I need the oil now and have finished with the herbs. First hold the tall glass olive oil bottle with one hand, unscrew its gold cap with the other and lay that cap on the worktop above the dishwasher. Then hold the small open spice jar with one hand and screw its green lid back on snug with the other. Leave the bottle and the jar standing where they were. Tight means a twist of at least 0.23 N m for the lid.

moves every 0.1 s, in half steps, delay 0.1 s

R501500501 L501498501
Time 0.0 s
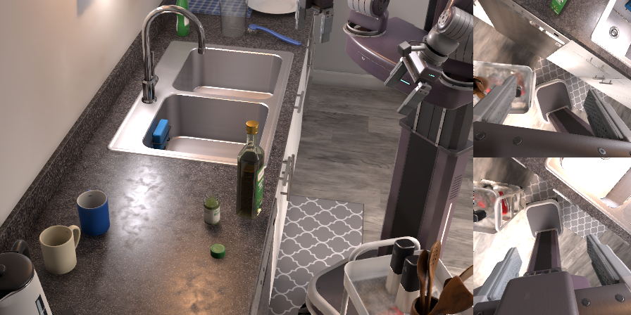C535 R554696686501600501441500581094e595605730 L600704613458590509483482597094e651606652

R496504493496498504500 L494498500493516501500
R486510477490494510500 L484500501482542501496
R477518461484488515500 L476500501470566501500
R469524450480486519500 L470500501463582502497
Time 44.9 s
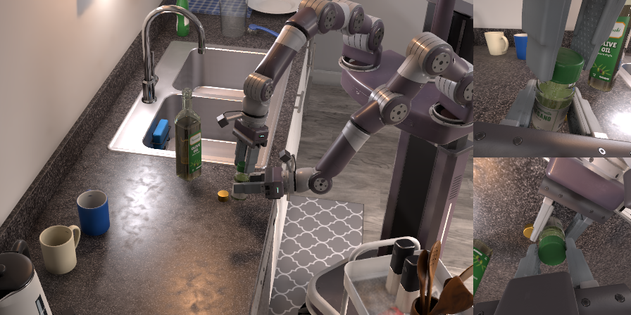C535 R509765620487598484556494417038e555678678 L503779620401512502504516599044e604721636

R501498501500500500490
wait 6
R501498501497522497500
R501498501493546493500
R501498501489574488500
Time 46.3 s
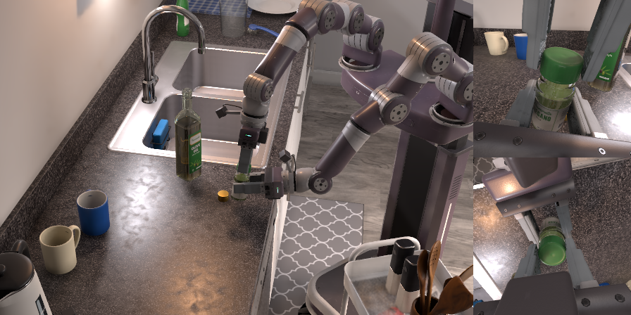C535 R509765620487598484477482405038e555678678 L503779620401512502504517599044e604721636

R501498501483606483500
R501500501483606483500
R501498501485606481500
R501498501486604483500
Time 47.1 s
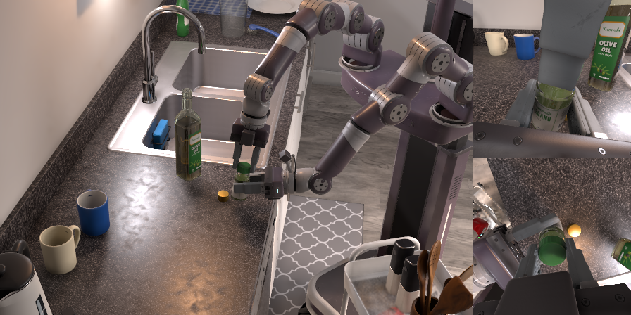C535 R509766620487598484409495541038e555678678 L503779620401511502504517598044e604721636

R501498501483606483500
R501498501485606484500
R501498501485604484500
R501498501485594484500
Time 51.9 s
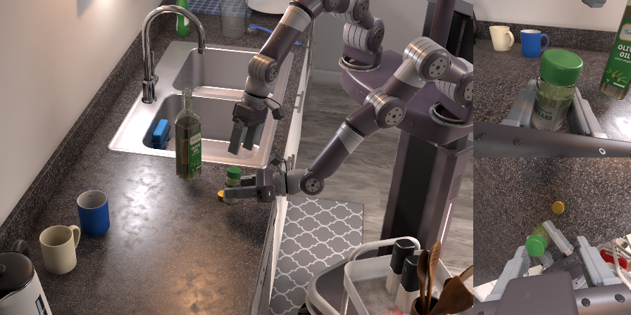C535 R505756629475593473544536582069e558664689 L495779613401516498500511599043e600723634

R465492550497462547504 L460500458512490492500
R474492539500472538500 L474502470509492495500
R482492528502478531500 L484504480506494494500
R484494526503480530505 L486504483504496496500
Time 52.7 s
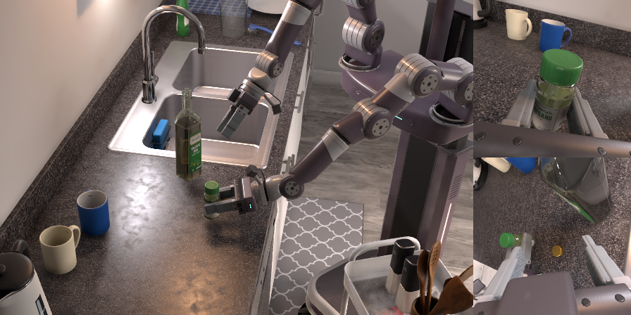C535 R492754647444568453476541588082e559662703 L483783602403524492491500600043e592730629

R481496532506482533500 L503512500
R482496531505484531500 L503508500
R482498531505484528500 L503506500
R478498538505482534505 L504504502
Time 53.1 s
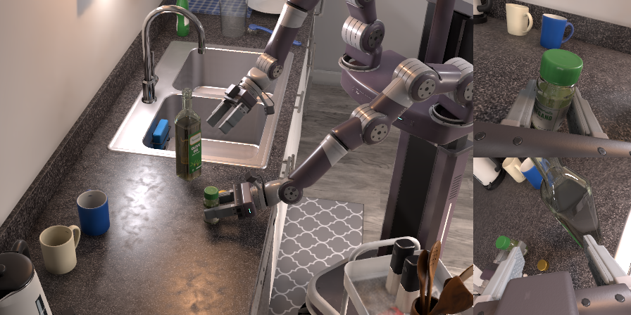C535 R487754654436556447455528585086e556664706 L483786602403524492491500600043e592733629

R471500547505476545500
R472506549503474550503
R481518535500478544500 L501500501
R491522520498486530500
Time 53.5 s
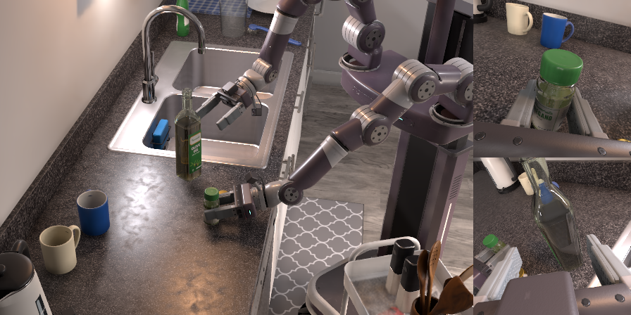C535 R482755662431538438436509576094e550671711 L483787602403524492491500600043e592733629

R498512507498492516500
hold
hold
R503498500
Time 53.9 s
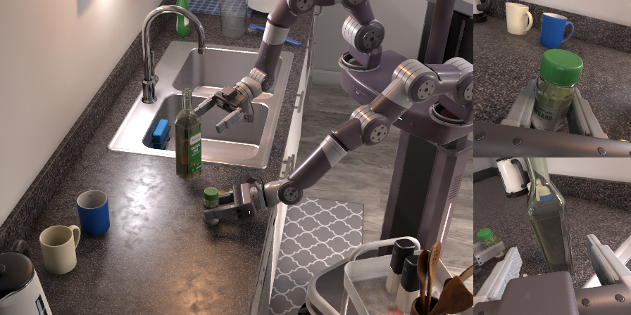C535 R480758664432528433430500571094e545678713 L483787602403524492491500600043e592733629

hold
L503500500500500500537
R503498500
hold
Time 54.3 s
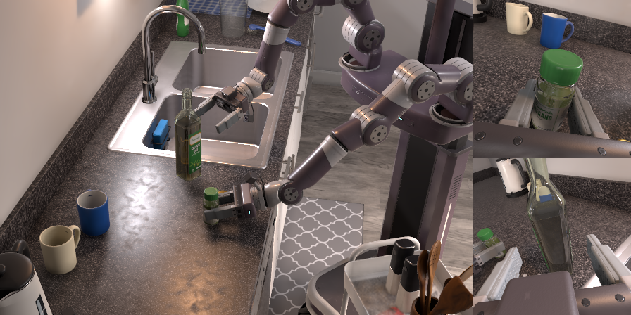C535 R480758664432528433430501571094e545678713 L483787602403524492491500600076e592734629

hold
R497500494 L516490502
R488508484 L537476504
R478516477 L558460503499500499500
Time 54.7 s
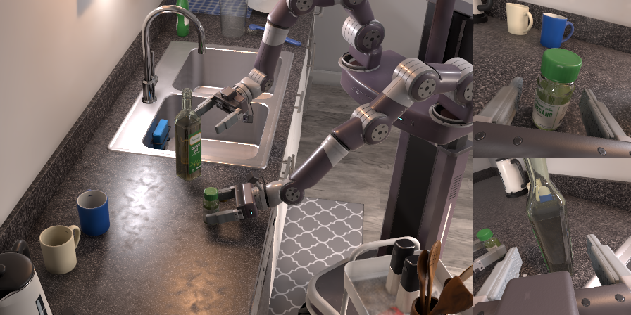C535 R479759662432528433430501571094e544680712 L487785602403524491491500600080e593729629

R475518474 L574440499500498497500
R474516472 L580436482502492490500
R475514474501500499500 L579450450505484476500
R475514474 L575460426508478468500
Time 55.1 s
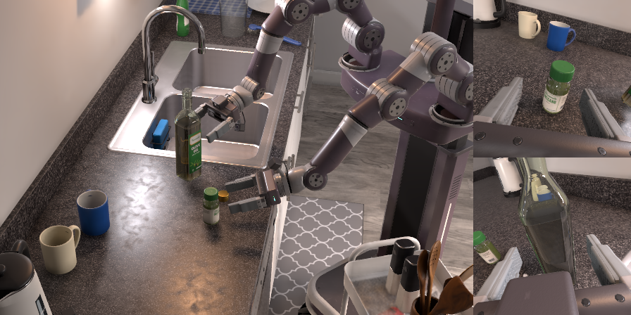C535 R472763656432528433430501571094e541685709 L503774597407533485484500599080e602708629

R477514475 L573464414509474463500
R478510477 L574466413511472462500
R481506480 L576466414512472464500
R483504483 L574466418512472464500
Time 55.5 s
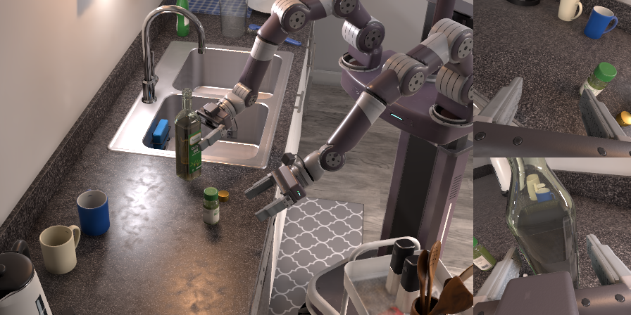C535 R468765652432529433430501571094e539689707 L517767581420554473468499595080e607693626

R486504486 L567468428511474468500
R490500490500500500460 L552476448509482478500
R497500497500500500460 L529488475505490487500
R500498500500500500460
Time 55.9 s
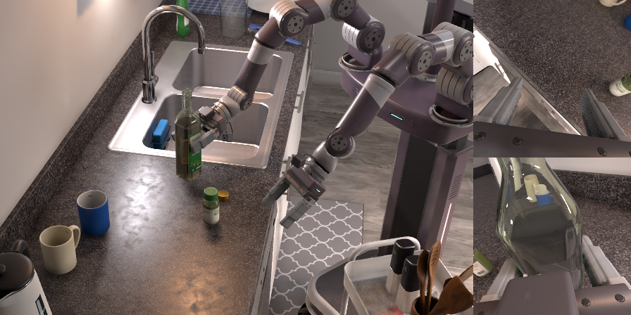C535 R464766649432529433430501571067e538692705 L529762567438571467453500588080e606675618

R501498501500500500490
R501498501500500500490
R501498501500500500490
hold
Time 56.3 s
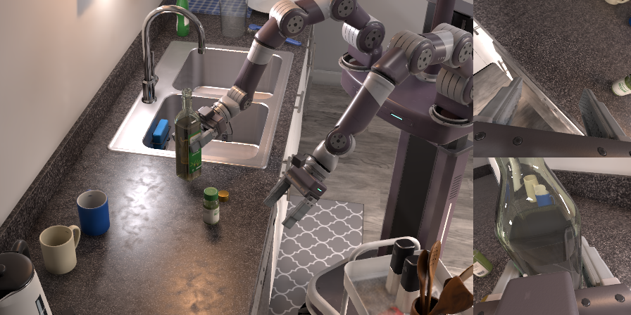C535 R464766649432529433430501571067e538692705 L529762567438571466453500588080e606675619

hold
hold
hold
R501480501
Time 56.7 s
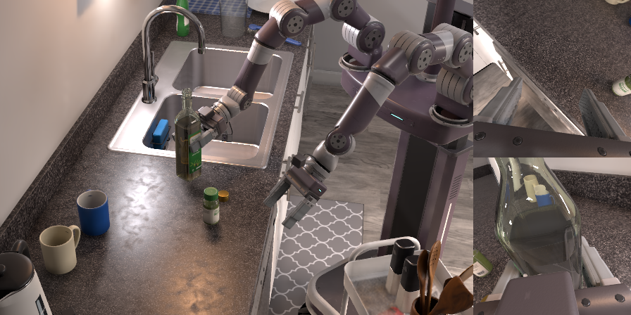C535 R464766649432529432430501571067e538692705 L529762567438571466453500588080e606675619

R501460501
R501432499 L504498502
R504424502
R503444500
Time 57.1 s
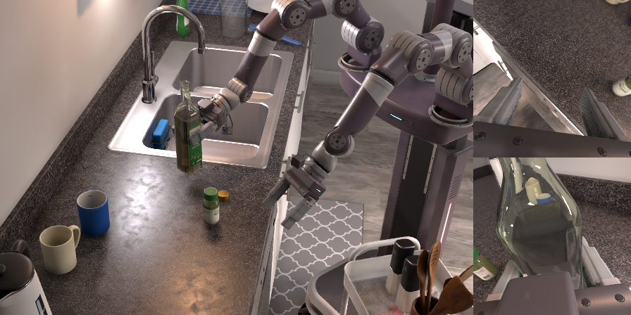C535 R465756649432530433430501571067e541683706 L529762567438571466453501588080e606674619

R501474499
L501500501
hold
hold
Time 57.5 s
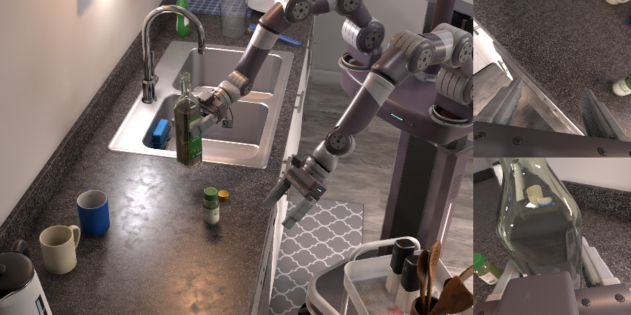C535 R464754649432529433430501571067e542682706 L529762567438571466453501588080e606675619

hold
R506490503
R504490502
hold
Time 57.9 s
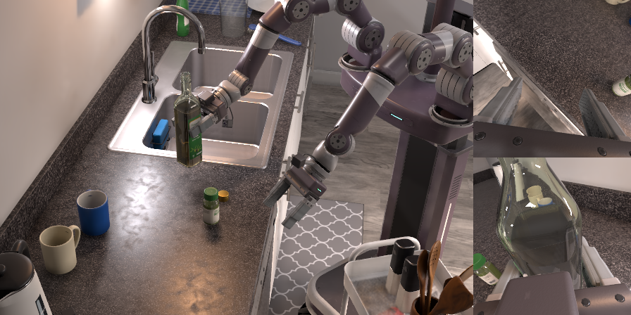C535 R465754649432529433430501571067e542681707 L529762567438571466453501588080e606675619

hold
hold
hold
R530494480500496503500
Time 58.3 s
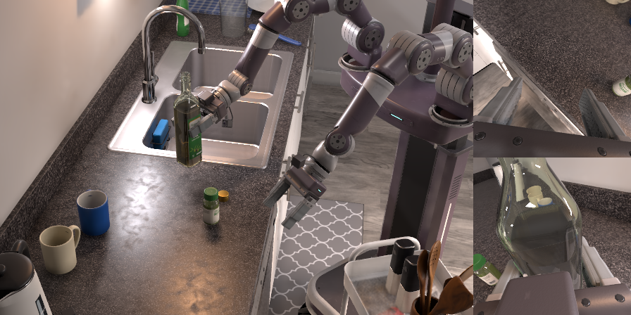C535 R464754649432529433430501571067e542682706 L529762567438571466453501588080e606675619

R558494453500490503500
R575494434500486500500
R585494424500484500500
R591496419500482503500
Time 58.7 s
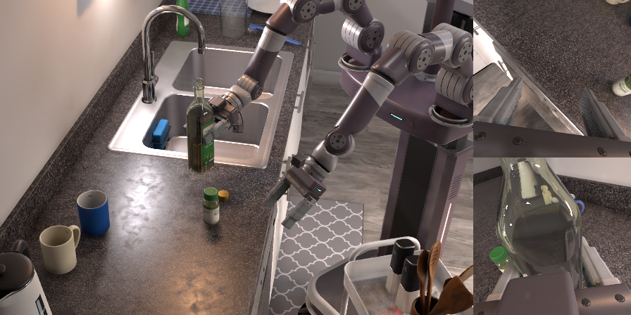C535 R477754638437529428425501566067e546680702 L529762567438571466452501588080e606675619

R593496420499480501500
R591498422499480501500
R590500423499480501500
R587504426499482501500
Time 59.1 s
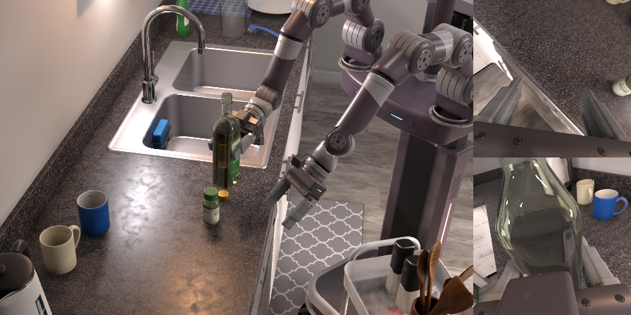C535 R496754620448528420416500555067e553680694 L529762567438571466453501588080e606675619

R581512431499484501500
R558530453500488500500
R535546475500492500500
R513546493
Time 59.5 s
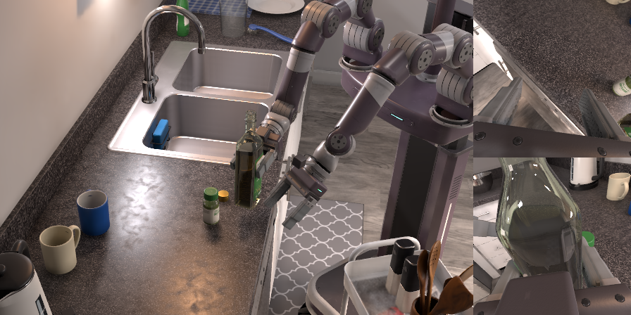C535 R510760607456528415411500546067e559684686 L529762567438571466452500588080e606675619

R503536503
R501516507
R503500506
hold
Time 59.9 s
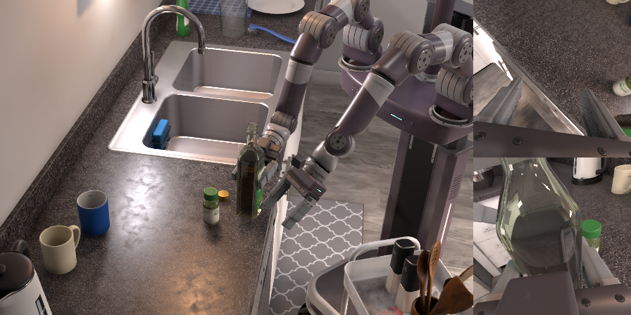C535 R511766606457527414411500545067e558691683 L529762567438571466453500588080e606675619

hold
R501502501500500500528
hold
hold
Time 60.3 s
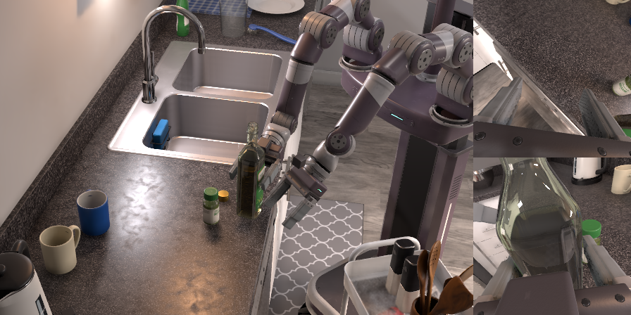C535 R511767606456527414411499545094e558691683 L529762567438571466453500588080e606675618

hold
R504498507 L504496504
R513492529 L521482510
R526486553 L539466518
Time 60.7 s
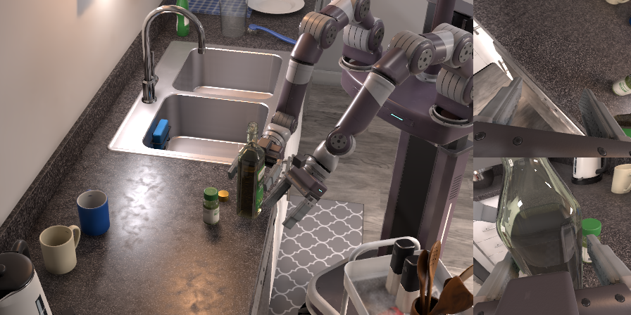C535 R512767607456527414411499545094e558691683 L530761567438571466453500588080e606675619

R538476575501500499500 L560452528
R546472586506502497500 L571444534
R540472577516504490500 L569448531
R531478567530506482500 L557458525
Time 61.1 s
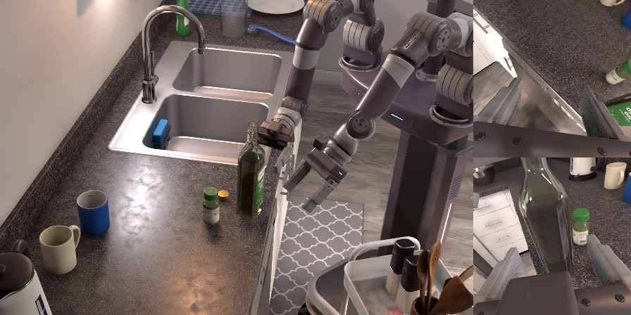C535 R520762623456531416411500546094e560681690 L543751572438570466452501588080e616665624

R523482553537508478500 L531478515
R520484544539510477500 L510492504
R520484542537510475500 L501500501
R520484542537510475500
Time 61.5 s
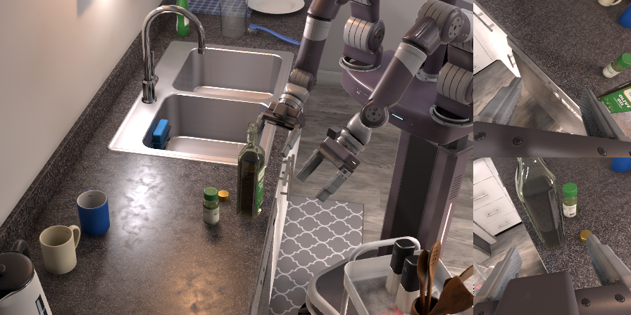C535 R525758635458559430414501552094e568665698 L548747574438571466452500588080e622659628

R520484539536508480500
R519486534530506482500
R512490522517504489500
R503496509507502496500
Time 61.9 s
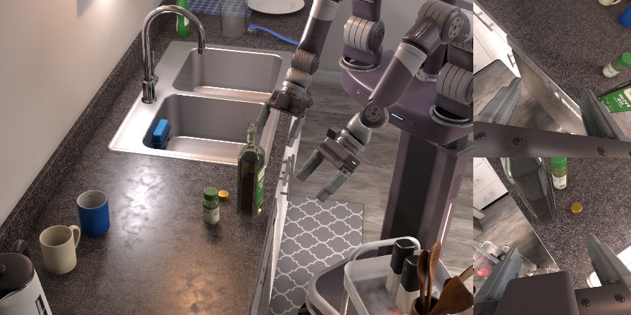C535 R529755642465578448418500557094e574654703 L548747575438571466453500588080e622658628

hold
hold
hold
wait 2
R501500501
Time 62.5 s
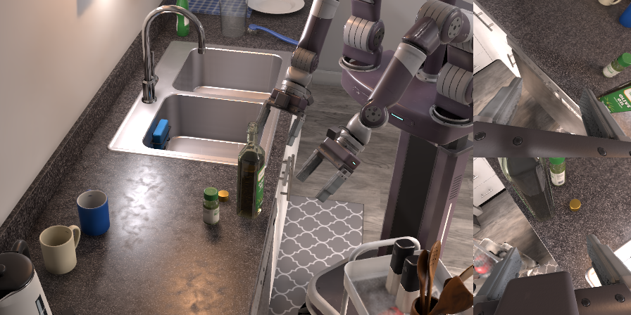C535 R529755642465579450418500557094e574654703 L548747575438571466453500588080e622658628

hold
hold
hold
hold
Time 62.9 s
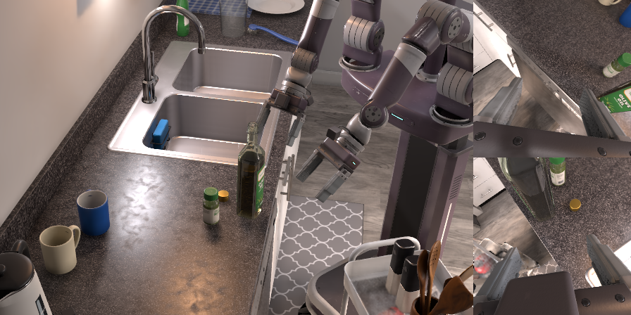C535 R528756642465579450418500557094e574654703 L548747575438571466453500588080e622658628

hold
hold
hold
hold
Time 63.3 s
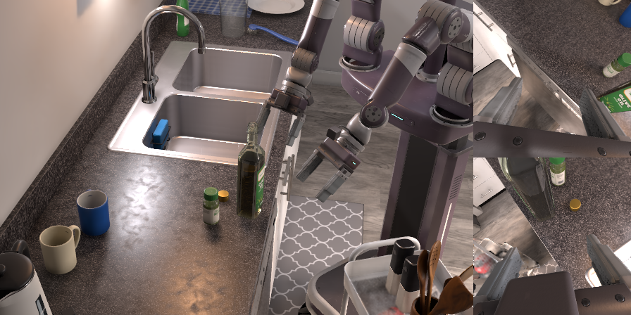C535 R529756642465579450418500557094e574654703 L548747575438571466453500588080e622658628

hold
hold
hold
hold
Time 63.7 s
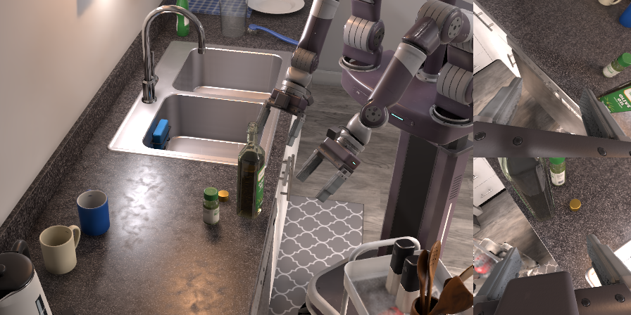C535 R529756642465579450418500557094e574654703 L548747575438571466453500588080e622658628

done
